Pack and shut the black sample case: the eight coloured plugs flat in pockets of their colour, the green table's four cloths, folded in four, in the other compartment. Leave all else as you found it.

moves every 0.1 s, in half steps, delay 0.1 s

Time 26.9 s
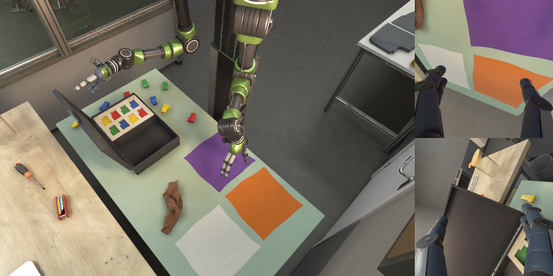C557 R366736468427547451502574567126t500425646i512574647m488574647e481732555 L540778393499588452574533559126t500575645i512426647m488426647e550729492

R464534522529478464500
R464542545533486459500
R466546563536496455500
R469544580537504452500
R471542592536510450500
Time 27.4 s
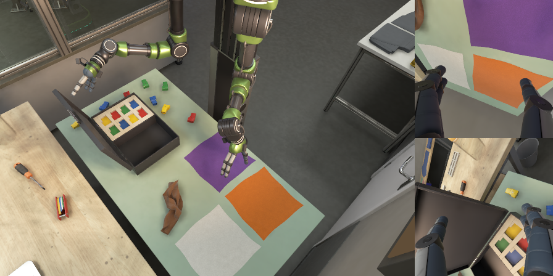C557 R359744474449573455510557581126t500425646i512574647m488574647e468733546 L540778393498588452574533559126t500575645i512426647m488426647e550729492

R477536601536516450500
R481528605534522452500
R489520605531526455500
R494514602528528457500
R500508596526530461500
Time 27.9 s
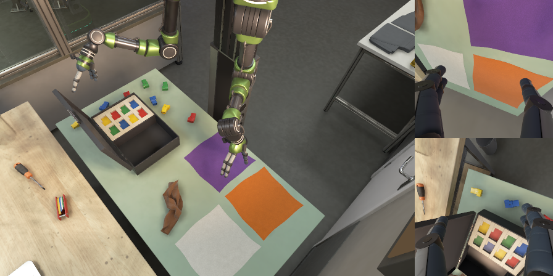C557 R355752495474594479536530588126t500425646i512574647m488574647e456733543 L540778393499588452574533559126t500575645i512426647m488426647e550729492

R502504588521530466500
R504500577520528471500
R505496567516524476500
R505496555514520480500
R505494544511518484500
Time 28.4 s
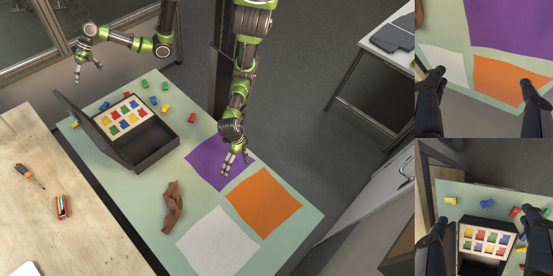C557 R356753513494600496558506581126t500425646i512574647m488574647e448731543 L540778393499588452574533559126t500575645i512426647m488426647e550729492

R505496532509514488500
R505496520
R502496511502504496500
hold
R501498502
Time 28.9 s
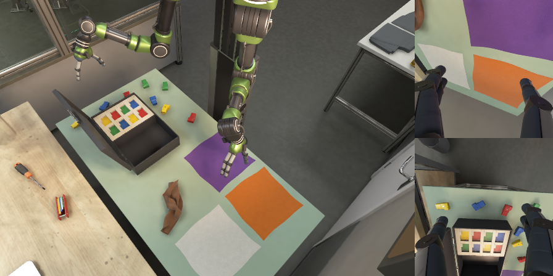C557 R356752517500600500563500578126t500425646i512574647m488574647e446731543 L540778393499588452574533559126t500575645i512426647m488426647e550729492

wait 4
R504496500
hold
hold
hold
R500500500t500501500i500499500m500499500
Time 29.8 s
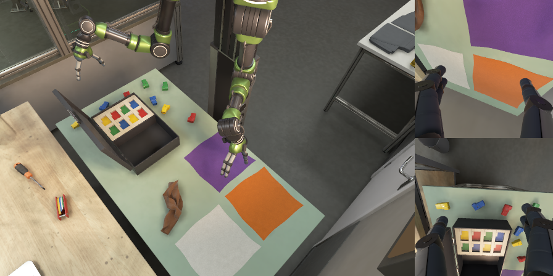C557 R357752517500600500563500578126t500425646i512574647m488574647e446731543 L540778393499588452574533559126t500575645i512426647m488426647e550729492

R490506492t500509500i500491500m500491500
R479514480t500512500i500488500m500488500
R463526462500502500500t500511500i500489500m500489500
R450538448t500511499i500490499m500490499
R444546438t500511500i500489500m500489500
R442550435498504501500t500511500i500489500m500489500
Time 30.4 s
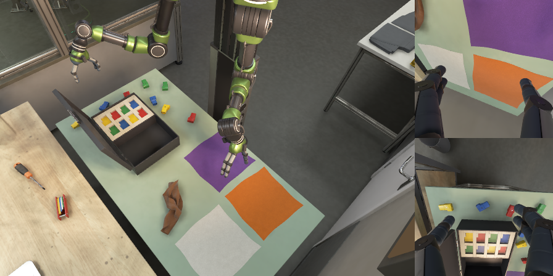C557 R351756512500600500563500577103t500439646i512559647m488559647e442730541 L540778393499588452574533559126t500575645i512426647m488426647e550729492

R445552433t500503500i500498500m500498500
R448554433499504503500t500514500i500489500m500489500
R451556431t500504500i500496500m500496500
R453558430t500503500i500496500m500496500
R458560430498502501500
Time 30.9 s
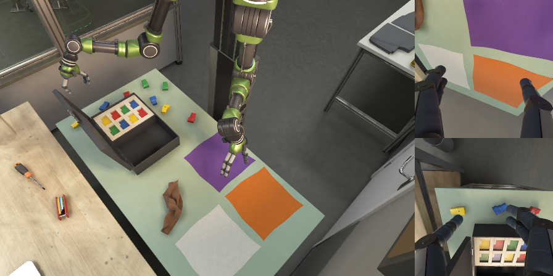C557 R338768497500600500565500576075t500454646i512546647m488546647e430725535 L540778393499588452574533559126t500575645i512426647m488426647e550729492

R464560428
R473562425
R483562422
R491562419
R497560422
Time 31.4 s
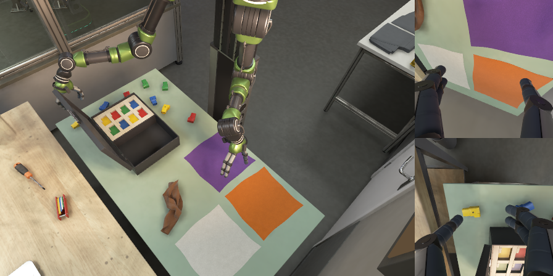C557 R332780484501600500566500575076t500453646i512546647m488546647e424720529 L540778393499588452574533559126t500575645i512426647m488426647e550729492

R501552432
R503542447
R504524467
hold
R502502496
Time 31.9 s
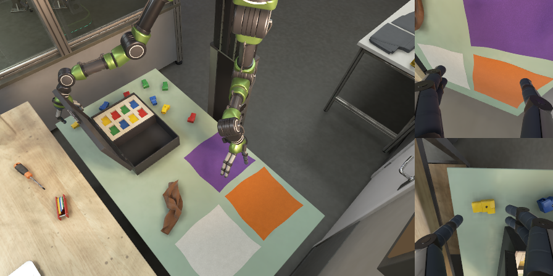C557 R331790471500600500566500575076t500453646i512546647m488546647e418715522 L540778393499588452574533559126t500575645i512426647m488426647e550729492

R503500501
hold
hold
R503504501
R503512501
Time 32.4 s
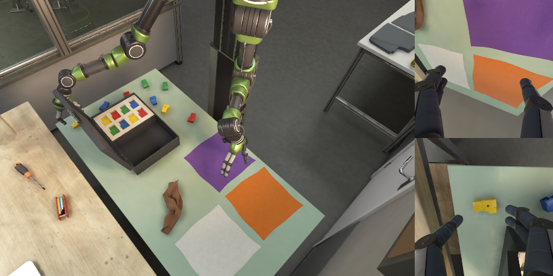C557 R331791470500600500566500575076t500453646i512546647m488546647e418715521 L540778393499588452574533559126t500575645i512426647m488426647e550729492

R503524501
R504532502500498500500
R502538503
R502538503
R502540503
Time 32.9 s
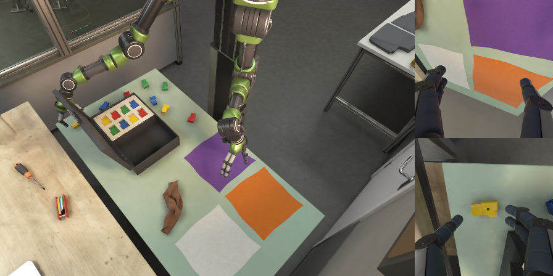C557 R331797470500600500565500576076t500453646i512546647m488546647e417714521 L540778393499588452574533559126t500575645i512426647m488426647e550729492

R505540504501498502500
R504534502
R504524502
R504514502
hold
